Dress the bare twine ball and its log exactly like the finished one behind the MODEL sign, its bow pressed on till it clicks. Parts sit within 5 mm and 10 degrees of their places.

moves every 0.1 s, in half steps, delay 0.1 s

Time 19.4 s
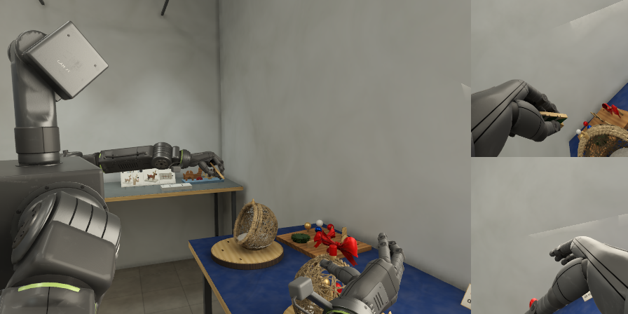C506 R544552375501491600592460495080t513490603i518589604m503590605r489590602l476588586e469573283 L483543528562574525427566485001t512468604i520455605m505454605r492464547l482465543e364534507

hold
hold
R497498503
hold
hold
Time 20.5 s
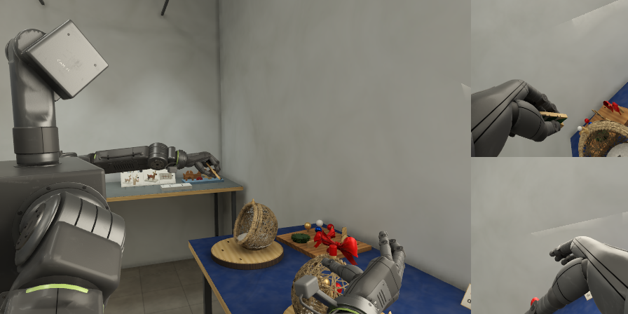C506 R544552376500491600592460496080t513490603i518589604m503590605r489590602l476588586e470573282 L482544528562574526426566486001t512468604i520455605m505454605r492464547l482465543e364534506

L550568494519522502500
L560592494518524500500
L564610499514522497500
L554624504505514495500
L544632510497504495500
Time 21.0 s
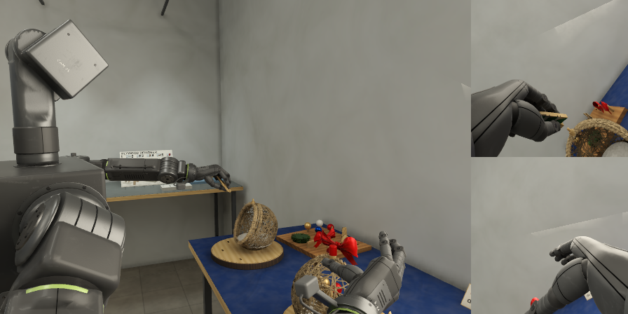C506 R544552376500491600592460496080t513490603i518589604m503590605r489590602l476588586e470573282 L493559528565572525426567503001t512468604i520455605m505454605r492464547l482465543e374540509

L525636521488492495500
L511636528485482497500
L504628534484476500500
L506612534484476502500
L517584529488480503500
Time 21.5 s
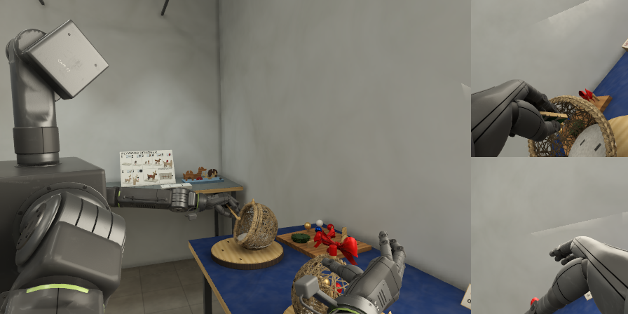C506 R544552376500491600592460496080t513490603i518589604m503590605r489590602l476588586e470573282 L498585532565572524427568493001t512468604i520455605m505454605r492464547l482465543e380561506

L528556522492486502500
L530532515
L527516510
hold
L507502503500498502500
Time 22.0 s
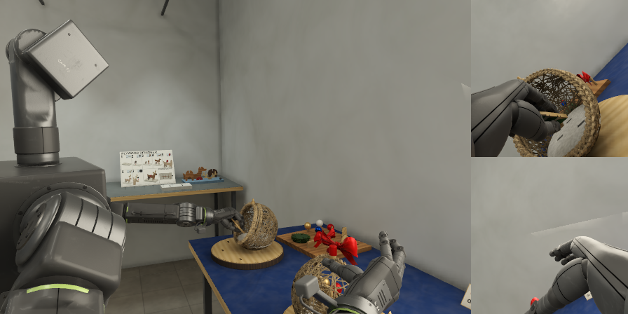C506 R544553376500491600592460496080t513490603i518589604m503590605r489590602l476588586e470573282 L502595536563574525427567485001t512468604i520455605m505454605r492464547l482465543e386567504

hold
hold
hold
Lt503483493
L500498500
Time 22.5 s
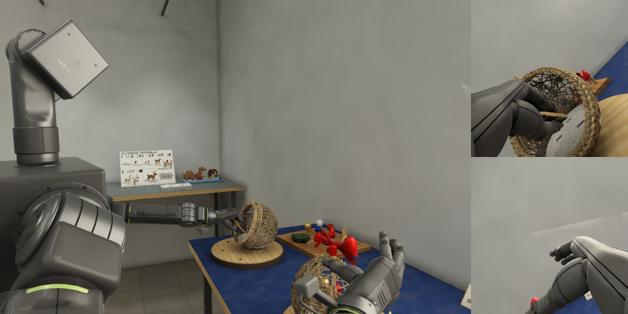C506 R544552375500491600592460496080t513490603i518589604m503590605r489590602l476588586e470573282 L503595536562574526427566484001t512468604i520455605m505454605r492464547l482465543e388567504

L504498501
L513500503
L524504507500498498500
L535506510
L542508513499496502500
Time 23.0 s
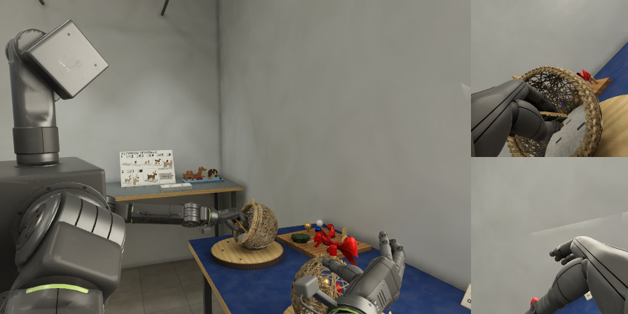C506 R544552376500491600592460496080t513490603i518589604m503590605r489590602l476588586e470573282 L507596537562574526427567484001t513468604i520455605m505454605r492464547l482465543e391568504

L542506513498496509500
L540506511495494515500
L535504510492494520500
L533502509491492525500
L529502512490492527500e565416513
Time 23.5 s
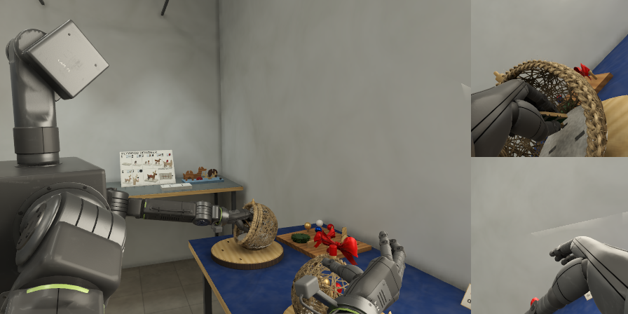C506 R544552376500491600592460496080t513490603i518589604m503590605r489590602l476588586e470573282 L515598540554581525422559479001t513468604i520455605m505454605r492464547l482465543e402561506

L527502512490492529500e570414508
L524500513490492529500e570416502
L517498510493492524500e557434497
L512496507496494517500e546452495
Le528470496
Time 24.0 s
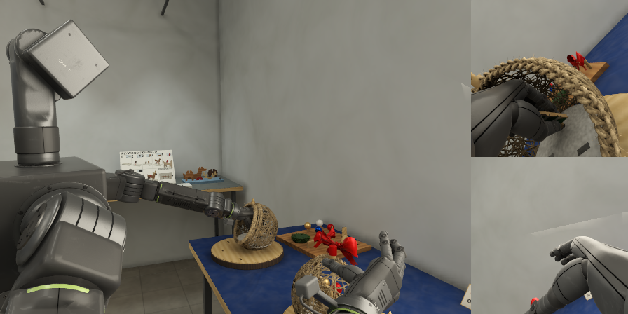C506 R544553375500491600592460496080t513490603i518589604m503590605r489590602l476588586e470573282 L519599542538590522414543472001t513468604i520455605m505454605r492464547l482465543e414547506

hold
Li497511495
hold
hold
hold
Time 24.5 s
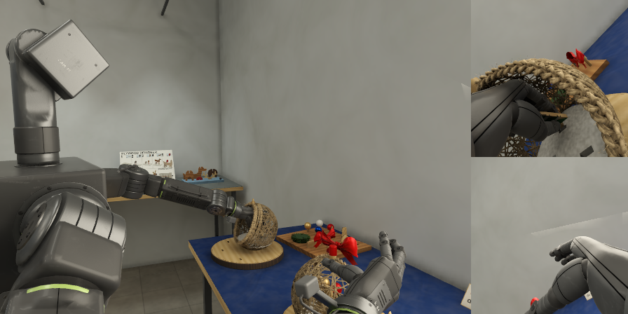C506 R544553375500491600592460496080t513490603i518589604m503590605r489590602l476588586e470573282 L520598542536591522414541471001t513468604i519455605m505454605r492464547l482465543e415545506

hold
hold
L496500499
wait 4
L498502500499500502500
L500502500499500506500
L502504500498502509500
L502502501498500509500
